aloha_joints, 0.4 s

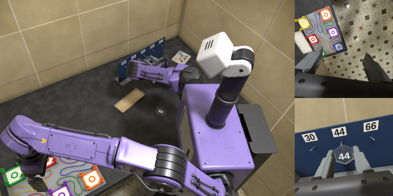R joints 70 30 -37 102 -123 -114 91, 202 -720 906, 63 -77 -13, -77 -63 0, 43. L joints 146 -4 15 57 29 -108 49, 581 141 1284, 0 0 -100, 0 100 0, 94. Torso joints 829. Base. Camera 344 472 2049, -8 -61 -78, -100 6 6
[2.548, -0.062, 0.257, 0.995, 0.513, -1.892, 0.855, 1.00, 1.220, 0.526, -0.642, 1.774, -2.148, -1.993, 1.595, 0.46, 0.829, 0.000, 0.000, 0.000]

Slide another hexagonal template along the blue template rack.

[2.548, -0.062, 0.257, 0.994, 0.513, -1.892, 0.856, 1.00, 1.222, 0.517, -0.644, 1.770, -2.152, -1.976, 1.581, 0.35, 0.829, 0.000, 0.000, 0.000]
